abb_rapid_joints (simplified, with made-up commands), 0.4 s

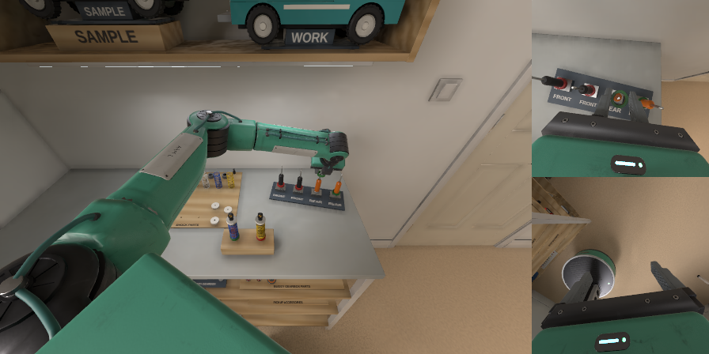R joints 11 78 -16 126 -102 93 -142, 414 -429 145, 0 0 -100, 0 -100 0, 110. L joints 88 25 -101 78 60 -73 -96, 772 163 145, 46 19 -87, 39 -92 0, 31. Torso joints 661. Base. Head 31 41. Camera 128 41 659, 64 38 -66, 51 -86 0
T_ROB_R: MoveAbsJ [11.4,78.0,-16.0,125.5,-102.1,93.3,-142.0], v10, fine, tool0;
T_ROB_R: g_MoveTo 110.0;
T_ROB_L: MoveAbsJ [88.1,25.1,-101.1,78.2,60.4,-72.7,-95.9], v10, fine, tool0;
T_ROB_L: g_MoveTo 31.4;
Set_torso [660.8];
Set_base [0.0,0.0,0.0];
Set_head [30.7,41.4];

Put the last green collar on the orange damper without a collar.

T_ROB_L: MoveAbsJ [87.6,24.9,-101.2,77.9,59.9,-72.3,-95.7], v20, fine, tool0;
T_ROB_L: g_MoveTo 0.4;
Set_base [0.1,-0.1,0.0];
Set_head [30.5,41.4];
